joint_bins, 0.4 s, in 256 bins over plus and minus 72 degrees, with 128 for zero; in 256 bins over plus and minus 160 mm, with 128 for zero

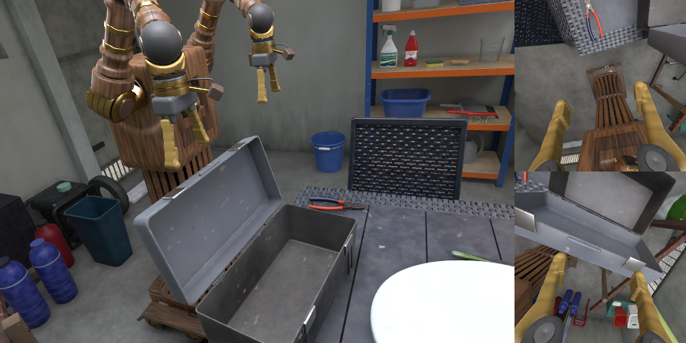R joints 154 -3 -39 99 21 -63 -45, 411 -429 389, 0 1 -100, 0 -100 -1, 100. L joints 151 -8 37 88 -14 -64 43, 430 -9 379, 0 1 -100, 0 -100 -1, 100. Torso joints 386. Camera 818 -948 658, -39 79 -47, 92 38 -13

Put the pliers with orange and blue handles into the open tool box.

128 128 128 127 128 126 128 255 128 128 128 127 128 126 128 255 122
